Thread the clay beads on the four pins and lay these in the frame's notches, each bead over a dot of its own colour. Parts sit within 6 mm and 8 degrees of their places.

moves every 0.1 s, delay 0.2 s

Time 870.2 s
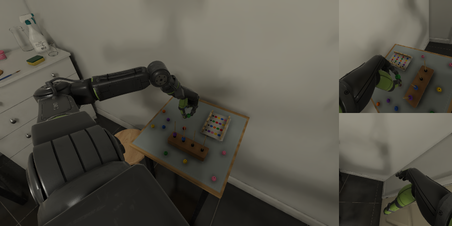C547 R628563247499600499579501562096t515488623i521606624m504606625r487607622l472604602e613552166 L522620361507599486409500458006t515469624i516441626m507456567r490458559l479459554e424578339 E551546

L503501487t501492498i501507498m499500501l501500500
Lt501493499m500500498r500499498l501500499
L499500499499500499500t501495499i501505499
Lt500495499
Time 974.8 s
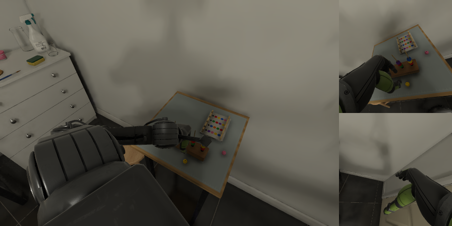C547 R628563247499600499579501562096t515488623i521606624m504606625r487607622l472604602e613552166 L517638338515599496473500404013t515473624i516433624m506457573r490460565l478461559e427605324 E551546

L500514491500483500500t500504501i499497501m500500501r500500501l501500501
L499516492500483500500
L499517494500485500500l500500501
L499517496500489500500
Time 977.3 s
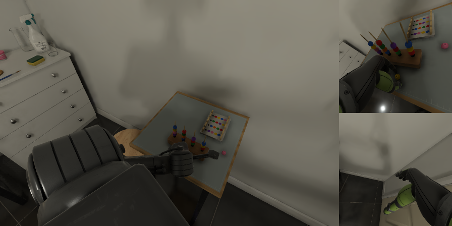C547 R628563247499600499579501562096t515488623i521606624m504606625r487607622l472604602e612552166 L517658335515599502513500401016t515474624i515431625m506457574r490460566l479461560e436621310 E551546

L499500501
Li500505500
Lt499495500i500505500
Li500505500
Lt500495499i500504499
L499499501t500490497i501508498m500500498r500499498l500499498
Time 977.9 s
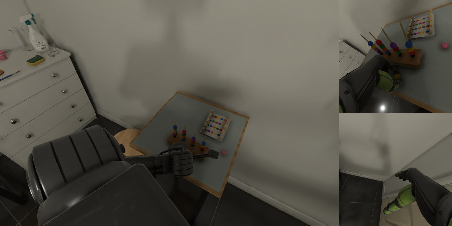C546 R628563247499600499579501562096t515488623i521606624m504606625r487607622l472604602e612552166 L517658335515599502513500401008t515470625i515437625m506457574r490460566l479461560e436621310 E551546

L499490501t501487496i502511497m500500497r500500497l501500497
L499480500i502511497m500500497r500500497l501500497
L500479500500505500500t500493498i501508497m500500497r500500497l501499497
L500483501500510500500t500496499i500504499m500500497r500500497l500500498
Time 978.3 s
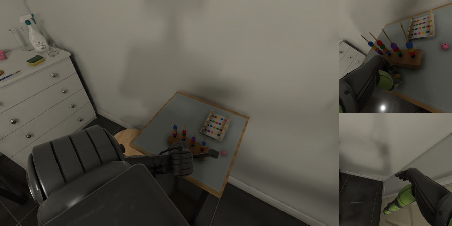C547 R628563247499600499579501562096t515488623i521606624m504606625r487607622l472604602e612552166 L517656335515599502513500401004t515467624i516439625m506457572r490459564l479461558e437621310 E551546

L499487501500514500500m500500497r500500497l500500498
L499490500500517500500m500500497r500499498l500499498
L499492500500519500500l500499499e481475518
L499493500500519499500t501496499
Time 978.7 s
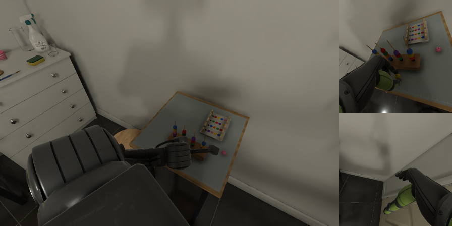C547 R628563247499600499579501562096t515488623i521606624m504606625r487607622l472604602e612552166 L517648336515599500497500400005t515467624i515439626m507456568r490460560l479460554e432615316 E551546

L500493501500518499500m500500501l500500501
L500493500499518500500r500500501
L500493500499519500500t500496499
L499493501500519499500
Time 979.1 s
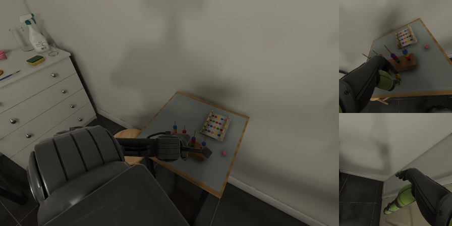C547 R628563247499600499579501562096t515488623i521606624m504606625r487607622l472604602e613552166 L517646336515599495469500405005t516467624i515439626m507456567r490459560l478460554e425603323 E551546

L499493501500518499500
L500493500500518500500
L500493500500518500500
L500492501500518500500
